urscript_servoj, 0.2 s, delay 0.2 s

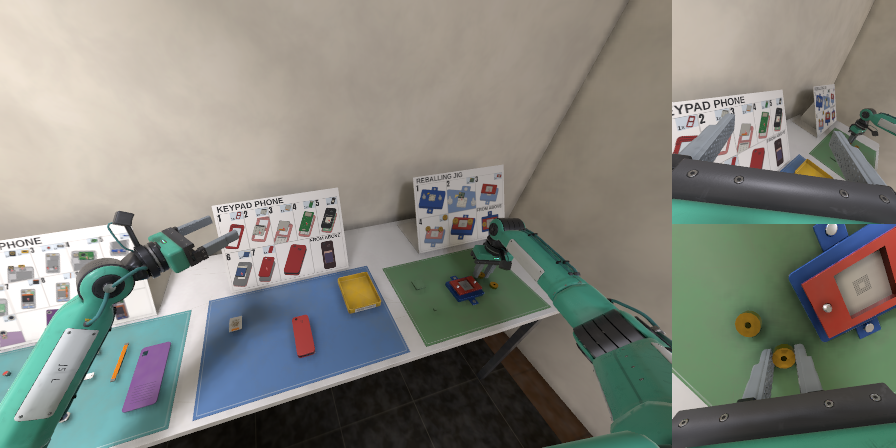R joints 42 48 -33 55 56 -86 4, 631 -609 839, 0 0 -100, 21 98 0, 25. L joints 17 38 -9 121 -105 41 -12, 604 195 1167, 68 -73 -7, -72 -68 14, 110. Torso joints 722. Base. Camera 140 -13 1525, 77 -11 -63, -14 -99 0
servoj([0.7267, 0.8405, -0.5675, 0.9578, 0.9735, -1.4950, 0.0763]) # right
rq_move(198) # right
servoj([0.2985, 0.6695, -0.1528, 2.1199, -1.8403, 0.7165, -0.2181]) # left
rq_move(0) # left
set_torso([0.722])
set_base([0.000, 0.000, 0.0000])

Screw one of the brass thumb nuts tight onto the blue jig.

servoj([0.7535, 0.9227, -0.6200, 1.0936, 1.0531, -1.5590, -0.2600]) # right
rq_move(206) # right
